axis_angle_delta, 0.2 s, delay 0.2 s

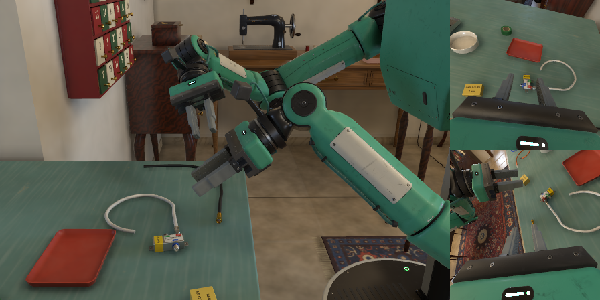R 670 118 160, -8 80 -60, 90 -19 -38, 26. L 691 310 138, 82 1 -58, -1 -100 -4, 46. Camera 731 940 453, -12 -92 -38, -99 13 0

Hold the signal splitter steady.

right position: 1.4 4.9 -3.9; rotation: -0.84 0.53 -0.15 7.3
left position: 5.2 -1.6 -6.4; rotation: -0.32 0.76 0.56 8.8
